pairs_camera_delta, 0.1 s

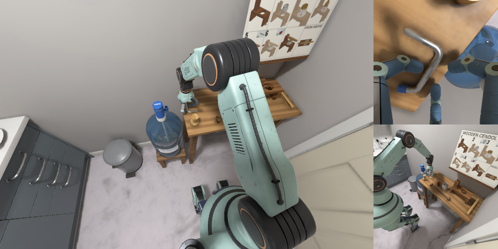R -4 -109 839, 0 51 86, -98 18 -11, 42, tips 0 -29 133, 25 14 132, -25 14 132. Base. Camera 685, 0 -51 -86

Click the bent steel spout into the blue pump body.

position x=+0 y=+3 z=+4 rotation rx=+0.0 ry=-0.3 rz=-0.4 grip=+1 thumb thumb_x=+0 thumb_y=+0 thumb_z=+0 index index_x=+0 index_y=+0 index_z=+0 middle middle_x=+0 middle_y=+0 middle_z=+0 | base forward=+0 left=+0 turn_left=+0.0
